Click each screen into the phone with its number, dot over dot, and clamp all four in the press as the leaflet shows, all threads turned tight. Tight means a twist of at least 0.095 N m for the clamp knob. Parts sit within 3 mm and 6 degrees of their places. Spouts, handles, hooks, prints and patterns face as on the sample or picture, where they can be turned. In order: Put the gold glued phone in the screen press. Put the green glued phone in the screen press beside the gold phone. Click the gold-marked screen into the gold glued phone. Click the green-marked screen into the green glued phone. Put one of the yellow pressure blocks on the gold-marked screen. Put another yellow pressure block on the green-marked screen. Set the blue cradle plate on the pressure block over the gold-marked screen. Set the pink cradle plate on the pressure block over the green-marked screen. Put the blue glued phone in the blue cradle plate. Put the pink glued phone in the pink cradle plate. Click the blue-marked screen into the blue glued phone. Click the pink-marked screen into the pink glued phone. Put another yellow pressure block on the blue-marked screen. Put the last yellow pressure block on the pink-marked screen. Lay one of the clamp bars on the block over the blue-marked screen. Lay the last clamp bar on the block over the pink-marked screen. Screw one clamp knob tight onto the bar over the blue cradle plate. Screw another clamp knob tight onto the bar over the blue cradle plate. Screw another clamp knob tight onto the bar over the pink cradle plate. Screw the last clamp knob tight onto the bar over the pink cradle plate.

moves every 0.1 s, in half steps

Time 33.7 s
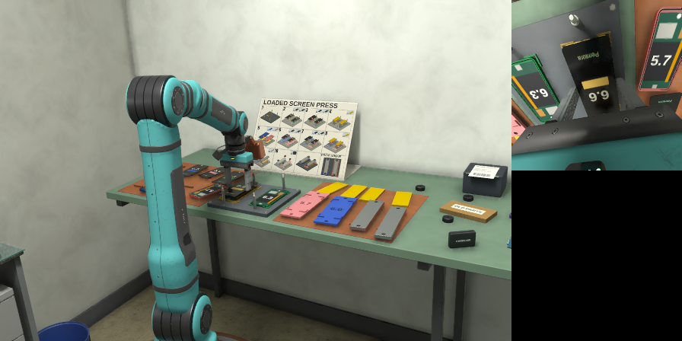C518 R475661690500600500416500554069

R499518497
R499516497
hold
hold
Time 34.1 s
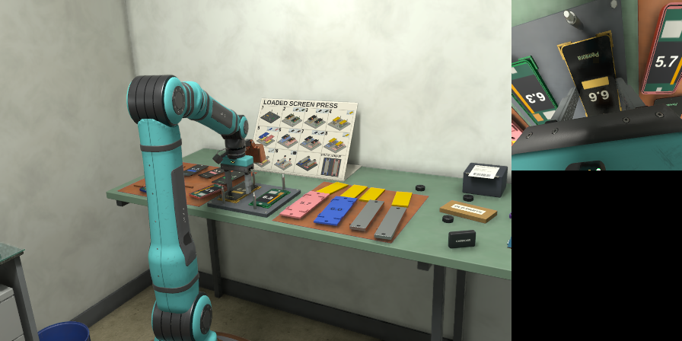C518 R475664690500600500416500554069

hold
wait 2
R499500497500500500510
R499500497500500500508
hold
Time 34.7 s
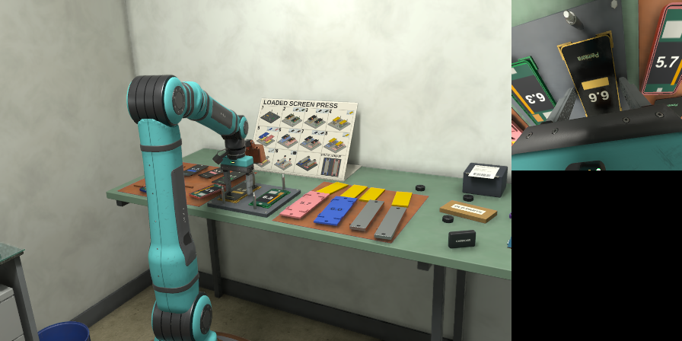C518 R475665689500600500416500554079

R500498500
R500492500
R500484500
R499482497500500500464
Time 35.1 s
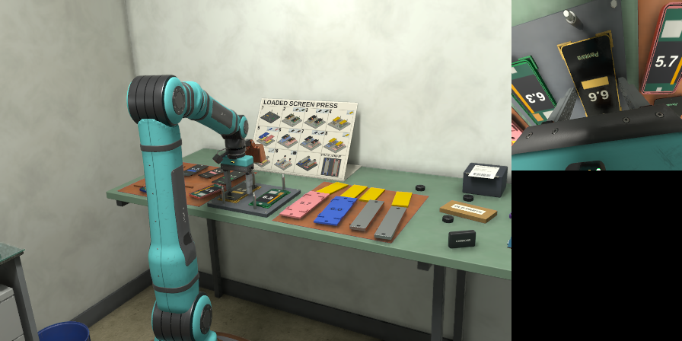C518 R475664690500600500416500554077

R499486497
hold
hold
R500502500
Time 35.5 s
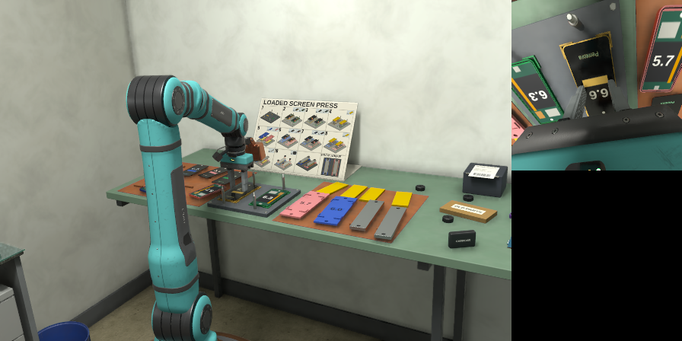C518 R475662690500600500416500554041

R500508500
R500514500
R501518498
R499520497
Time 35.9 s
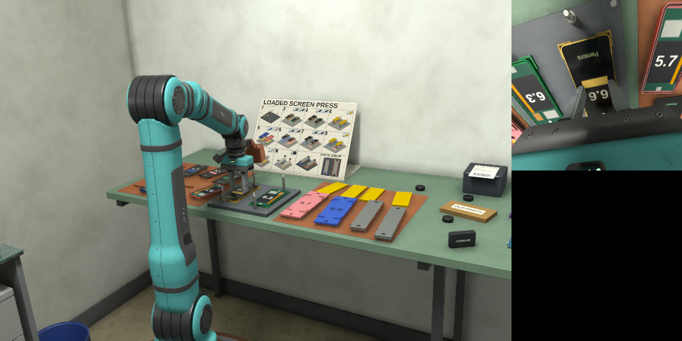C518 R475664690500600500416500554041

R499526497
R499532497
R499540497
R499542497
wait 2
R499522497
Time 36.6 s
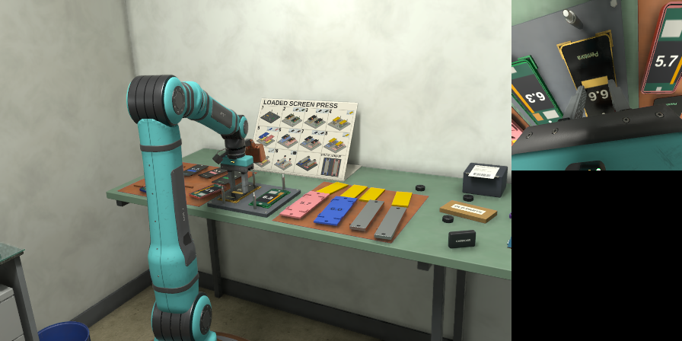C518 R475664690500600501416500554041

R498502499
R498488506
R494474517
R487464544500502500500
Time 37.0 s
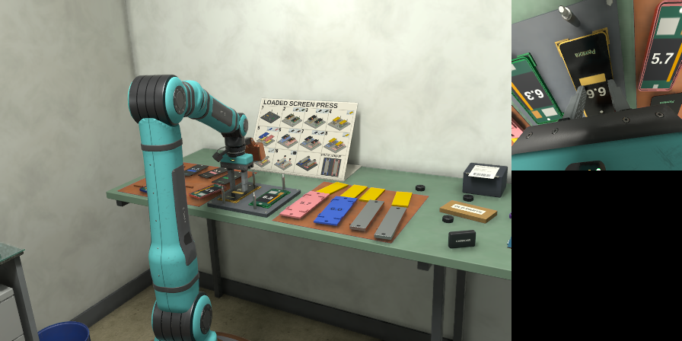C518 R474662692500600500416500554041

R479460573
R472470600500504500500
R467476614500504500513
R465484619502506501500
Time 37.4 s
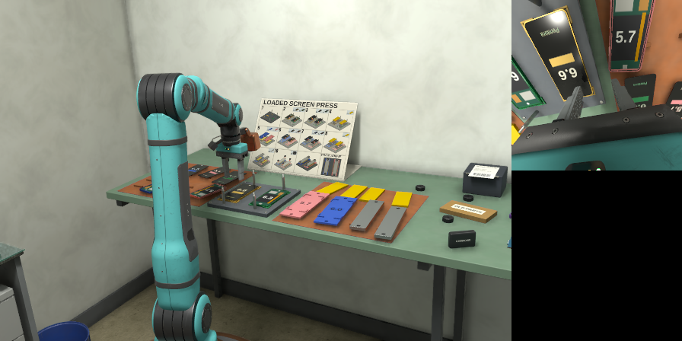C518 R470657709500600499417500556054

R467486620502504501513
R469490614502504501500
R471492604500504500512
R477496581
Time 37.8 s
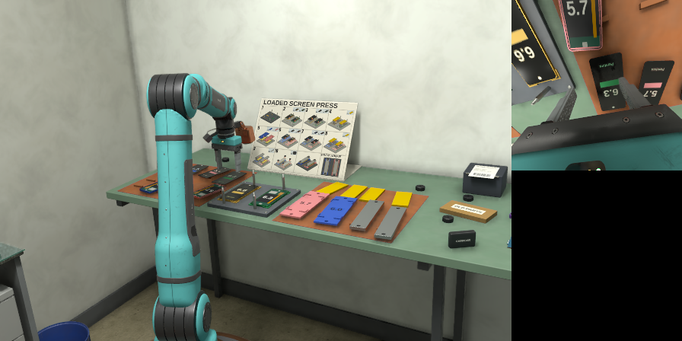C518 R464656729500600500419500558078

R483498556
R492498529502502501500
R496498511
R499498502
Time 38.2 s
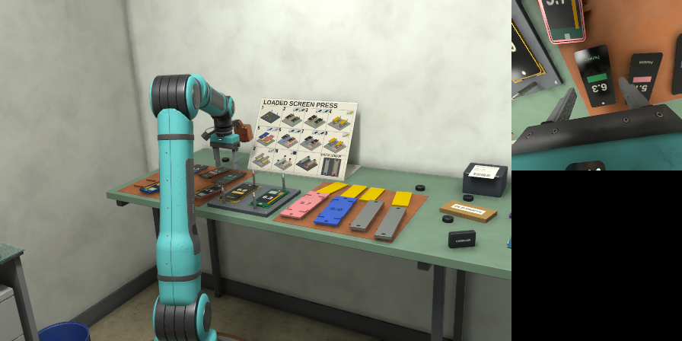C518 R463656735500600500419500559078

hold
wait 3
R503496497
hold
hold
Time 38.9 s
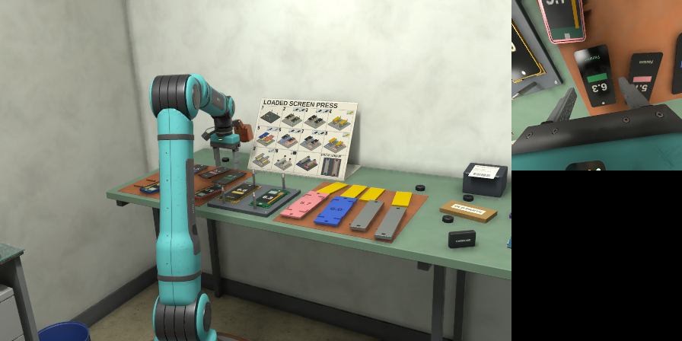C518 R463656735500600500419500559078

hold
hold
R503514503
R506530508
R508544509
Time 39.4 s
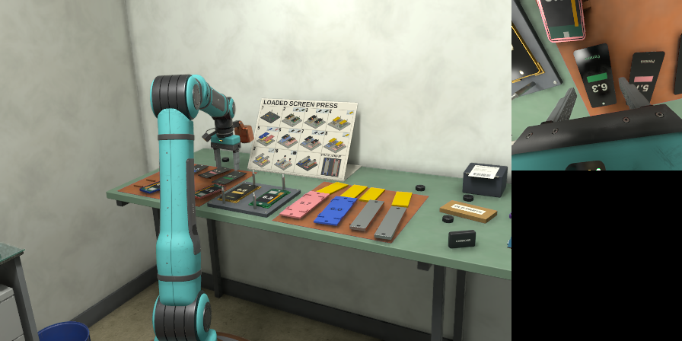C518 R463658735500600500419500559078

R504544508
R503540503
R500532500
R500520500
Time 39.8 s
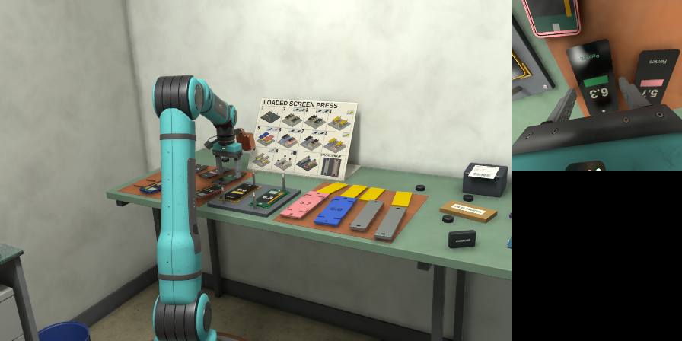C518 R464666737500600500419500559078

hold
hold
hold
R501498498500500500485
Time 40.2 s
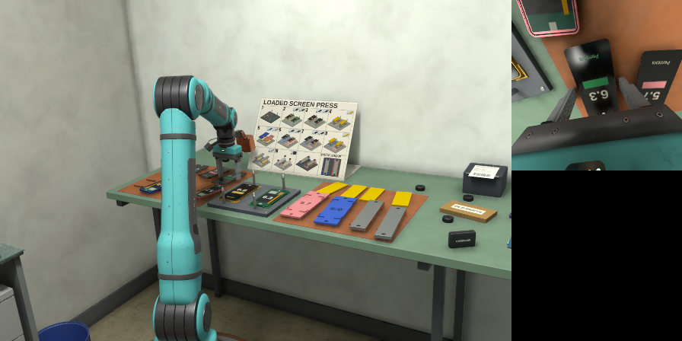C518 R464667737500600500419500559077

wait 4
R501498498500500500497
hold
hold
R499480496
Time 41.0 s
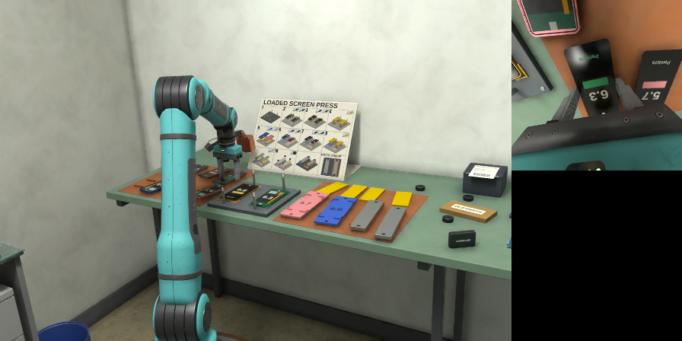C518 R464667737500600500419500559066

R503460492
R513434475
R526420456500498500500
R541420430
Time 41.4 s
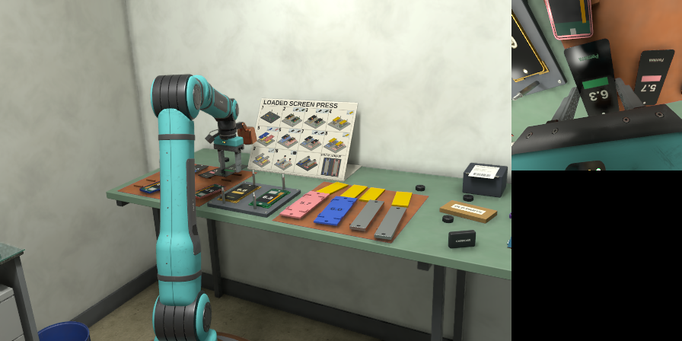C518 R467656732500600500419500559066

R551430412500496500500
R560444398
R562454394500496500500
R563462390
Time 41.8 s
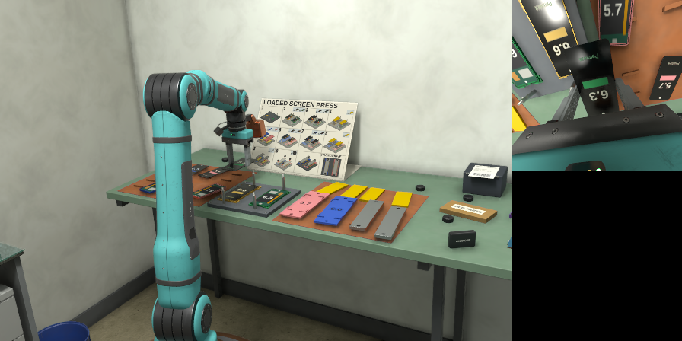C518 R477647715499600500418499557066

R564466389501496498500
R564470389501496498500
R564474389
R564484389498496499500
